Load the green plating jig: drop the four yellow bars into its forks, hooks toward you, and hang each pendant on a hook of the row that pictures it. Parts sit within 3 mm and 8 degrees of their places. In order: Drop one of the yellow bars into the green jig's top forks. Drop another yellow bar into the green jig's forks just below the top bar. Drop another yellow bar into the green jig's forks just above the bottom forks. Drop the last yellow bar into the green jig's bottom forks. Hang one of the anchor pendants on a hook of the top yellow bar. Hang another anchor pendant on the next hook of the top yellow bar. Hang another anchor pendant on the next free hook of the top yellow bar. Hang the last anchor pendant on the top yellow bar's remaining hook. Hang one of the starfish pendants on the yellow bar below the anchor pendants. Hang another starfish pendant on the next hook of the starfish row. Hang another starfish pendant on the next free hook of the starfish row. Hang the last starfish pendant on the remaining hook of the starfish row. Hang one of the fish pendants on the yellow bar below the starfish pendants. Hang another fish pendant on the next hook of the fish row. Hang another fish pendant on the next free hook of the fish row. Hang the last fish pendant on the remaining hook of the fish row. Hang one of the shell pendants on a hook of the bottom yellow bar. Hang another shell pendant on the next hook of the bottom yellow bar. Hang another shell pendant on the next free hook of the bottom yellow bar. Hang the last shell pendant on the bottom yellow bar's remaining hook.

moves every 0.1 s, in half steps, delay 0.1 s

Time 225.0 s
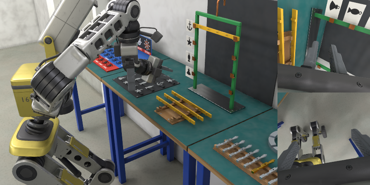C528 R488610470500600500504500400110e442587424 L526657578576545546538411524024e471588607

L451592468
L454584471502500499500
L463566479
L476544485
L487522494
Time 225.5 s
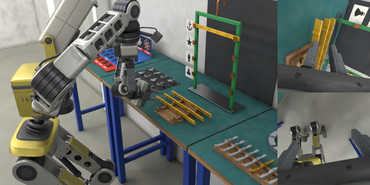C528 R489610470500600500504500400110e442586424 L513680570577543546537410523024e482603592

L495508497
hold
hold
L513506508
L525512517
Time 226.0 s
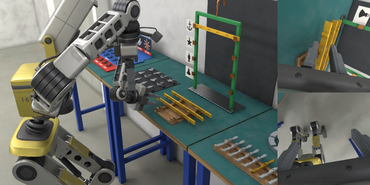C528 R488610470500600500504500400110e442586424 L512683569577544547537410523024e483606590

L525514519
L522512514
L518512511
L516510509
L510504505
